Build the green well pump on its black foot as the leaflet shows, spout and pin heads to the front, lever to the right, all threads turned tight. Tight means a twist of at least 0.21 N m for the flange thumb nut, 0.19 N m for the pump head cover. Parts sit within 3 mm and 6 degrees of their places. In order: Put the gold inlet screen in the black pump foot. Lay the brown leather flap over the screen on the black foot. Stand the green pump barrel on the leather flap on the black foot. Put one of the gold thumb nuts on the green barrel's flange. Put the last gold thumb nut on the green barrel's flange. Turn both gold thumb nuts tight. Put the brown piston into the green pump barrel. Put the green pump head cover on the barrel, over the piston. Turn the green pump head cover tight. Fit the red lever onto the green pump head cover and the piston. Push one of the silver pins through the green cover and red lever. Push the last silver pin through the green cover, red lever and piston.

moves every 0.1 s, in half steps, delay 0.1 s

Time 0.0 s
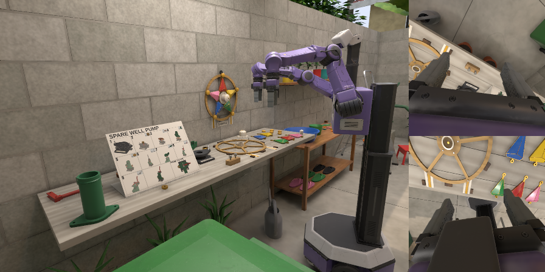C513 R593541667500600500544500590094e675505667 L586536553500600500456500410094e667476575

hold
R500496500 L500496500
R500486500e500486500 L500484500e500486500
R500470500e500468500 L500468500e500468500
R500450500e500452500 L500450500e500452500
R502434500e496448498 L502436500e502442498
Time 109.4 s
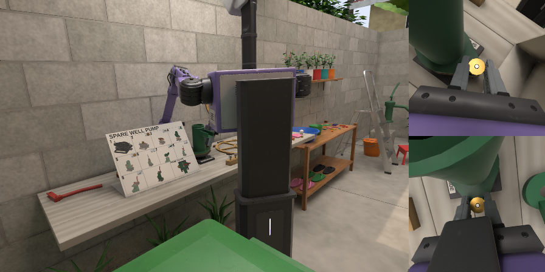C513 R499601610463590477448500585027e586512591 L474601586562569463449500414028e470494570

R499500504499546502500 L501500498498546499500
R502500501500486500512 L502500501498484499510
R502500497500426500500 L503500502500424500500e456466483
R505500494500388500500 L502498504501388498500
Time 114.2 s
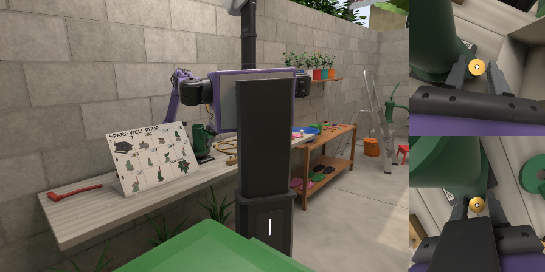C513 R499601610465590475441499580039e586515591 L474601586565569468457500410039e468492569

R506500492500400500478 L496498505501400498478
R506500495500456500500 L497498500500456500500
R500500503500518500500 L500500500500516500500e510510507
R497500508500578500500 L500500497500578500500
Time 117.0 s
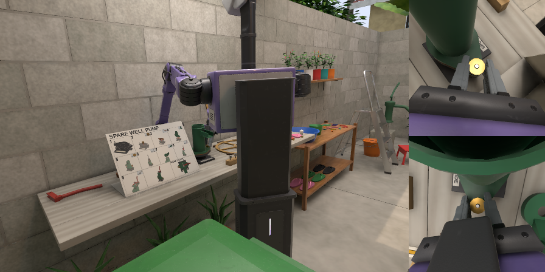C513 R499602609476590463416500554027e579522588 L474601586573569494492500400028e461487565

R496500509500614500500 L501500496500616500500e566554535
R497500510500620500500 L501500496500620500500
R500500510499600502500 L501500496498602499500
R501500506500546500500 L501500498498544499500
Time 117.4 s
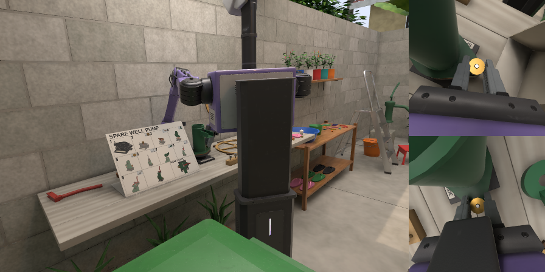C513 R498602610460590482460500592027e588511592 L474601586557569455438500422027e471495570

R504500501500486500512 L503500500500484500512e494494498
R505500496500426500500 L503500502500424500500
R506500495500388500500 L502500504500388500500e439450471
R506500492500382500500 L499500504500382500500
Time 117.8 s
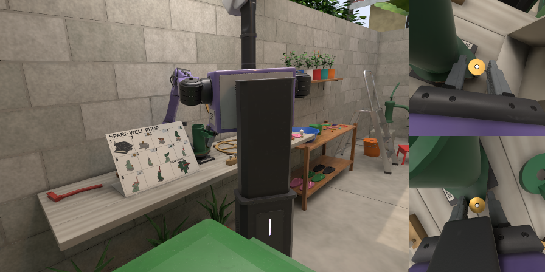C513 R499602610465590474441500581039e586516591 L474601586565569469457500410039e467492569

R506500492500400500478 L498500503500402500478
R504500495500456500500 L497500500500458500500
R500500503502518501500e521496508 L500498500500518500500e510512507
R497500508502578501500 L500498497498578499500
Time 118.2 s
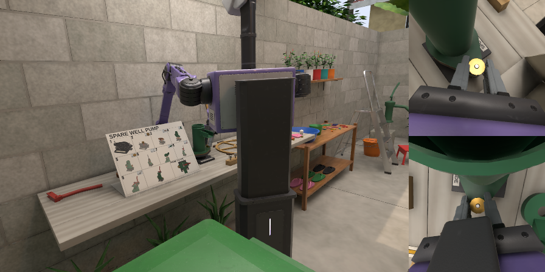C513 R499602609476590463416500555027e579522588 L474601586572569494491500400028e462488565

R496500509500614500500 L499498494500614500500e568554536
R497500510499620502500 L499498494500620500500
R500500510499604502500 L498500496501604498500
R501500508499570502500 L500500497500570497500
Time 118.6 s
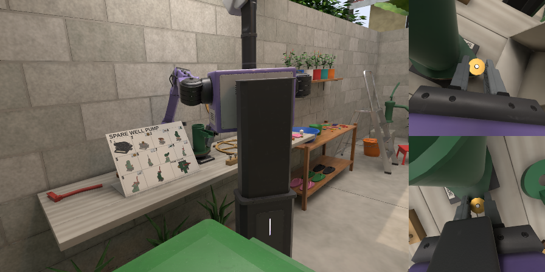C513 R498602610460590483460500592027e588512592 L474601585556569455437499422028e472495570

L498500499500538497500
hold
L500500500
R503500502500504500500
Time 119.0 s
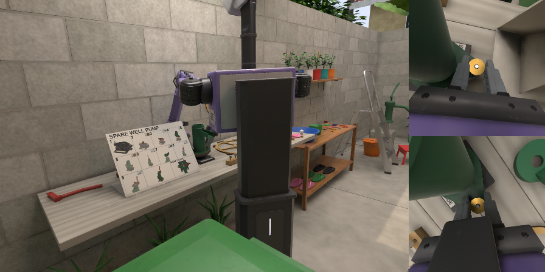C513 R498602611457590489475500597027e589508592 L474601585549569446426500433028e474497571

hold
hold
hold
R503500500500476500512 L502500501500476500511
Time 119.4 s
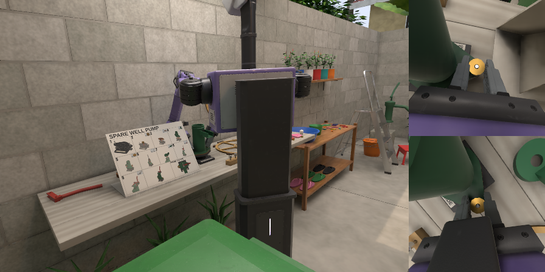C513 R498602611457590489476500597027e589507592 L474601585548569446426500433028e474497571

R504500498500446500500 L502500501500448500500
R505500496500408500500 L502498504501408498500e442460478
R506500492500382500500 L502498504501382498500
R504500491500380500500 L498498506501380498500
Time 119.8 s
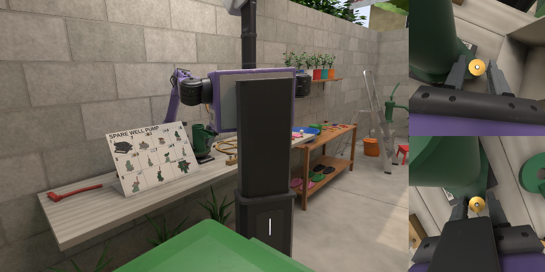C513 R499602610465590474441500581039e586516591 L474601586566569468456500410039e467492569

R506500492500400500478 L498500503500400500478e446454469
R504500495500456500500 L497500500500456500500
R503500500500516500500 L500500500499516502500
R497500508500578500500e565460530 L501500496499578502500e543536526
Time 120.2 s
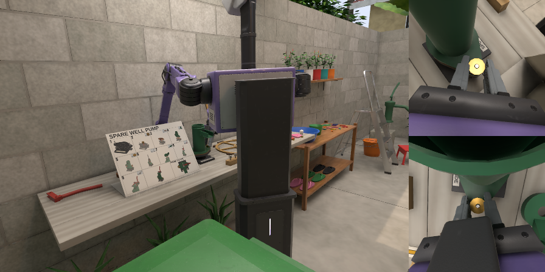C513 R499602609476590463416500554027e579522587 L474601586573568494492500400028e461488565

R496500509502614501500e580436536 L501500496499616502500
R497500510500620500500 L499500494500622500500
R500500510499602502500 L500500497500602500500
R501500506499546502500 L501500498500544497500
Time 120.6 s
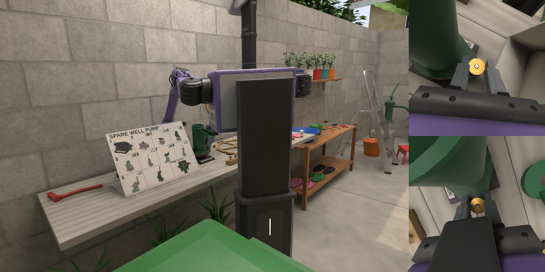C513 R498602610460590483460500592027e589512592 L474601586556569454437499422028e471495570

R504500501500486500512 L503500500501484498510e492494497
R505500496500424500500 L503500502501424498500
R506500495500388500500 L501500506501388498500
R506500492500382500500 L499498504501382498500e433448466
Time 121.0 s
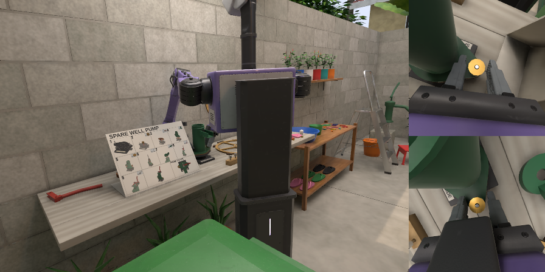C513 R499602610465590474441500580039e586517591 L474601586565569469457500410038e467492568

R506500492499400502478 L498498503501402498478
R505500494500456500500 L497498500500458500500
R500498503502518501500 L500500500499516502500
R497500508502578501500e568462532 L500500497499578502500
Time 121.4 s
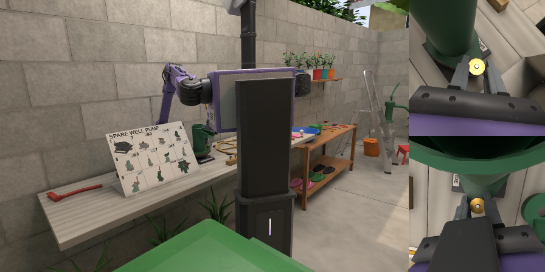C513 R499602609477590462415500552027e578523587 L474601586573568496494501400029e461487565

R497500510500614500500e579436535 L499500494499614502500
R497500510500620500500e563424526 L499500494500620500500
R500500510499600502500 L498500496498602499500
R503500507499546502500 L500500497498546499500
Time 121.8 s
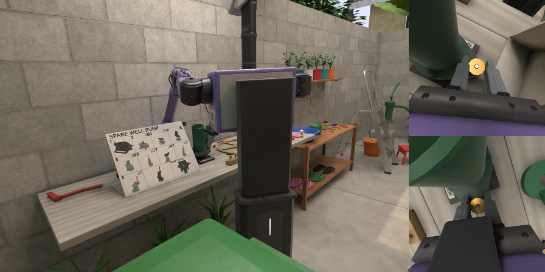C513 R498602610460590483460500592027e589512592 L474601585556569455438500422029e471495570

R504500501500486500512 L502500501498486499510e492496497
R505500496500426500500 L503500502500426500500
R506500495500388500500 L501500506501388498500e438452470
R506500492500382500500 L499500504501382498500
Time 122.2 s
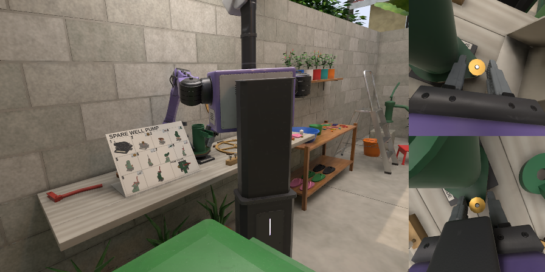C513 R499602610465590474441500581039e587517591 L474601586565569468457500410039e467492568

R506500492500400500478 L498500503501400498478
R505498494500456500500 L497498500500456500500
R500498503502516501500 L500498500500516500500
R497500508500576500500 L501498496499578502500e545536527
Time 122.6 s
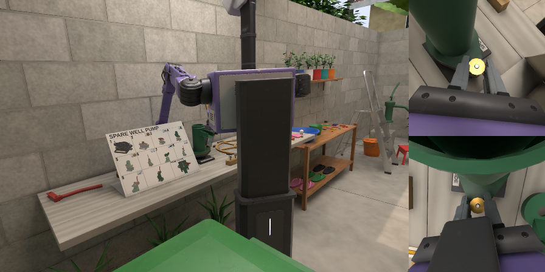C513 R499602609476590463416500555027e579522588 L474601586573568494492500400028e461488565

R496500509500614500500 L501498496499616502500
R497500510499620502500e566424525 L499500494500622500500
R499498509499602502500e541430515 L498500496498602499500
R501498506499546502500 L498500499498544499500
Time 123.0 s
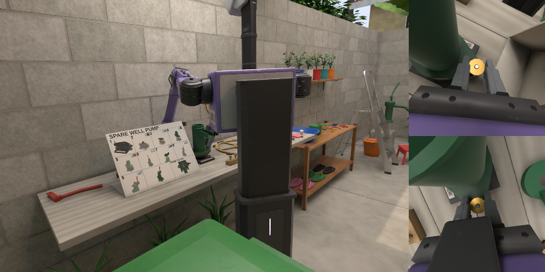C513 R498602610460590483460500592027e589512592 L474601585556569455437500422027e471495570

R503500500500486500512 L500500500500484500512
R505500496500424500500 L502500504500424500500e456470483
R505500494500388500500 L502500504501388498500
R506500492499382502500 L499500504501382498500
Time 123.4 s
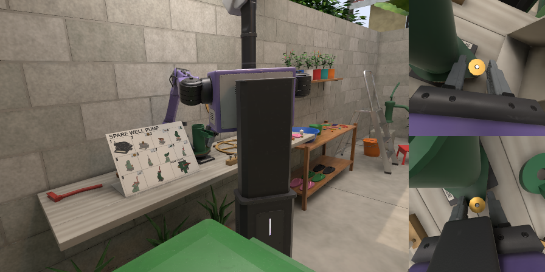C513 R499602610465590474441500580039e587517591 L474601586565569469457500410039e467492568

R506500492499400502478 L498498503500402500478e446458469
R505500494499456502500 L497498500500458500500
R500498503502516501500 L500498500500518500500
R495500506500578500500 L503500500500576500500e543536526
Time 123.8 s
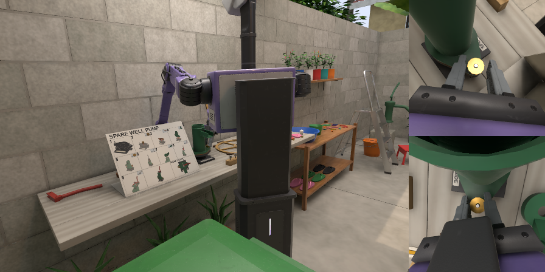C513 R499602609476590463416500555027e579523588 L474601586572569494491501400039e461487565

R496500509500614500500 L502500497499614502500
R496500509499620502500e565426527 L499502494497618500500
R499500509499600502500e541430515 L498502496498600499500
R501500506499544502500e520474507 L500502497498544499500
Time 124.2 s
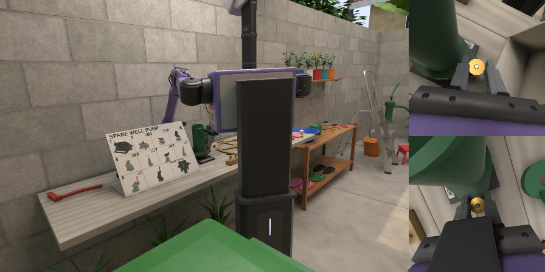C513 R498602610460590483460500592027e589513592 L474601585556569454437500422028e470495570

R502500501500484500512 L502502501501484498511
R504500495500424500500 L503502502501424498500e457468481
R506500495500388500500 L502502504501386498500
R506500492500382500500 L499500504500382500500
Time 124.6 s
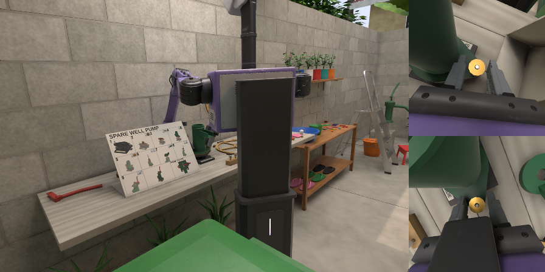C513 R499602610465590474440500580039e587518591 L474601586566568468456500410039e466492568

R506498492499402502478 L496498505500400500478
R505498494499456502500 L497498500500456500500e478480486
R500498500502518501500 L500498500500516500500
R495500506500576500500 L500498497499578502500
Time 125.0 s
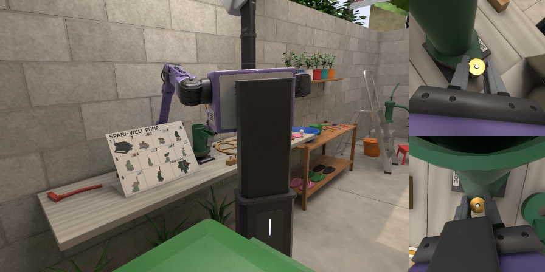C513 R499602609476590463416500555027e579523588 L474601586573568494492500400029e461488565

R496500509500614500500e580438536 L499498494499616502500e569552537
R496500509499620502500e567428526 L498498496500622500500
R499500509499602502500e543434516 L498498496498602499500
R501500506499546502500 L498498499500546497500
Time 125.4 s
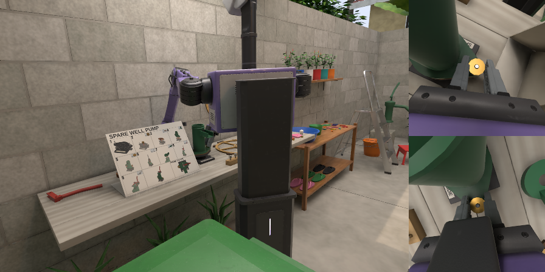C513 R499602610460590483460500592027e589513592 L474601585556569455438499422029e471495570

R502500501500486500512 L500498500500486497510
R504500495500424500500 L503498502501424498500
R505500494500388500500 L502498504501388498500e432450468
R506500492500382500500 L499500504500382500500
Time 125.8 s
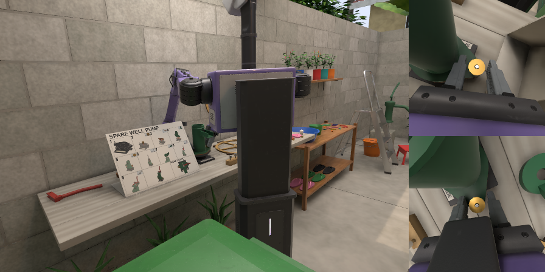C513 R499602610465590474441500580039e587518591 L474601586566569469457500410039e466492568

R507498490499396502500 L496500505500398500500
R506498492499430502500 L498500503500432500500
R505500496
L502500501500486500500
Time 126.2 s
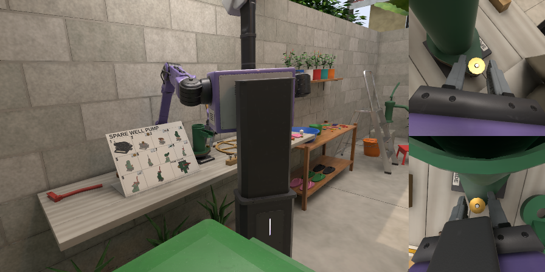C513 R499602609479590461412500547039e578524587 L474601586573569500499500400039e460487564

hold
hold
hold
R497500500501526498478 L500498497500526500478
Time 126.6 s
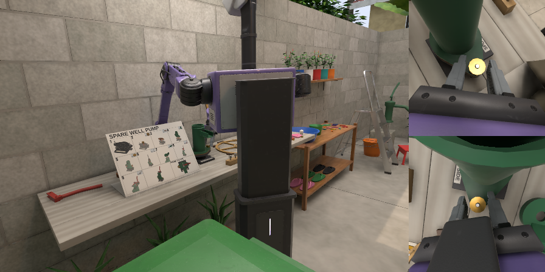C513 R500602609480590460410500544039e576525586 L474601586573569502503500400039e458486563

R498500503501554498500 L501498496500554500500e532526523
R495500506500594500500e584452538 L502498497500594500500
R496500509500618500500e585436536 L502498494500618500500
R496500509499620502500e567426526 L501498496498620499500
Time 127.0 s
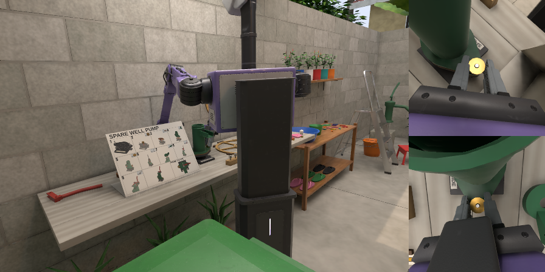C513 R499602609470590469428500569027e582521589 L474601586570569480473500404028e462489566

R499498509499600502500e540432516 L501498496498600499500
R501498506499544502500 L500500497498544499500
R503498500500484500512 L499500502501484498512
R504498495500424500500 L500500503501424498500
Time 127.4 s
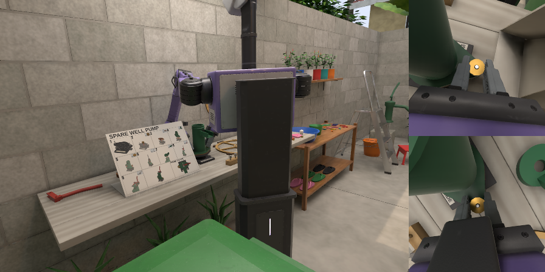C513 R499602610459590485464500593035e590512592 L474601585554569452434500425039e471496570

R505500494500388500500 L501500506500386500500e432450468
R506500492500382500500 L501500506500380500500
R506500492499400502478 L498500503500400500478
R504500495499456502500 L497498500500456500500
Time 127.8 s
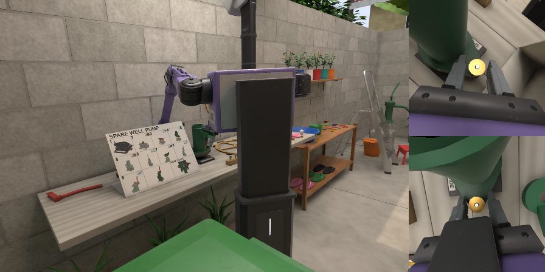C513 R499602609475590465419500558029e581522588 L474601586572569490487500401031e461488565

R499500502499516502500 L498498499500518500500e510508507
R495500504500578500500e565466530 L501498496500578500500
R494500508500614500500 L501498496500616500500
R496500509500620500500 L501498496500620500500
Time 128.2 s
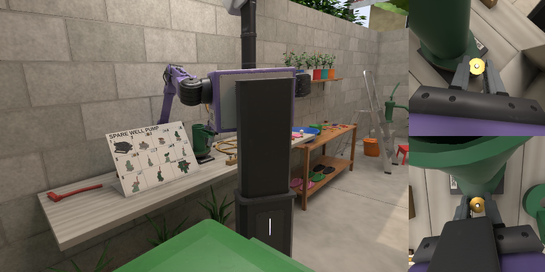C513 R499602610467590471434500575028e586519590 L474601586568569474465500406027e464491568

R499498509499600502500 L501498496500602500500
R499498504499546502500 L501498498498544499500e531520512
R502498501499486502512 L503498500498484499512
R502498497500426500500 L503498502498424499500
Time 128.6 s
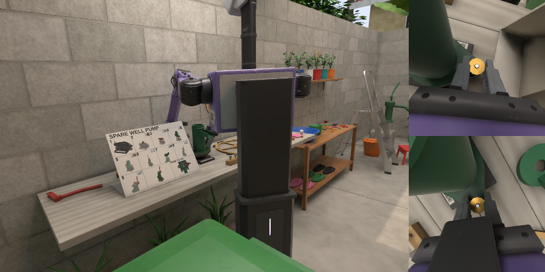C513 R499602610459590485466500594027e590512592 L474601585553569451432500427027e471496570

R505500494500388500500 L502498504500388500500e433452469
R507500490500382500500 L499500504501382498500
R505500489499400502478 L498500503500400500478
R505500494499456502500 L497500500500456500500
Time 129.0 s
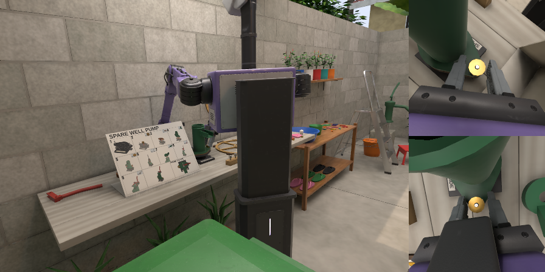C513 R499602610474590465419500559037e580523588 L474601586572568490487500401037e460488565

R503500500499516502500 L501500498500516500500e513508507
R497500508500576500500e569464528 L501500496500578500500
R497500510502614501500e583438535 L501500496500616500500
R497500510500620500500e567426526 L499500494500622500500
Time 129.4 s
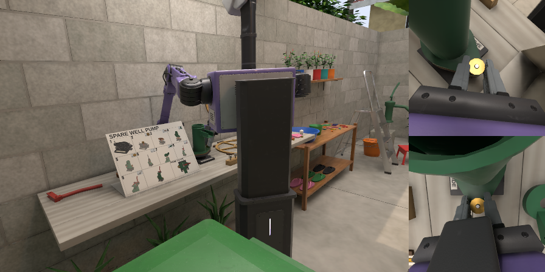C513 R499602609467590471434500575027e585520590 L474601586568569475465500406027e464491568

R500500510499600502500e543430516 L498500496500602500500
R503500507499544502500e520470507 L500500497500544500500
R504500501500486500512 L502500501500484500512
R505500496501426498500 L503500502500424500500
